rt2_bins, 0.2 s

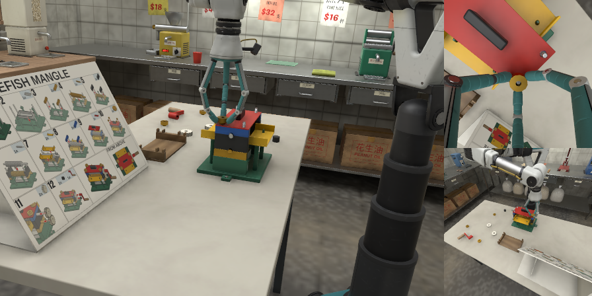R 492 -141 153, 0 0 -100, 39 92 0, 23, tips 0 -17 198, 16 10 199, -16 9 199. Base. Camera 823 756 413, -33 -88 -34, -94 33 6

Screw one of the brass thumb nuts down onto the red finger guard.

0 128 128 128 128 128 162 219 128 124 129 132 130 129 123 131 129 128 128 128
